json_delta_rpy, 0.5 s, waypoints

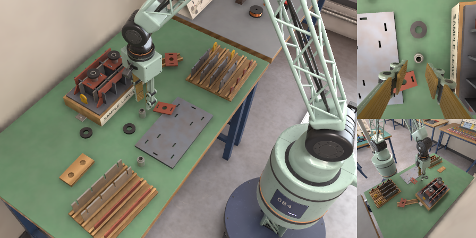R 166 -631 920, -1 0 -100, -21 -98 0, 45. Base. Camera 878 -60 2001, -52 -31 -80, -54 84 3

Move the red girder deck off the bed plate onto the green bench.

{"arm": {"position": {"x": -40.4, "y": 22.4, "z": -15.9}, "rotation": {"roll": 2.8, "pitch": 5.5, "yaw": -40.3}}, "base": {"forward": 0.1, "left": 0.0, "turn_left": 0.0}}
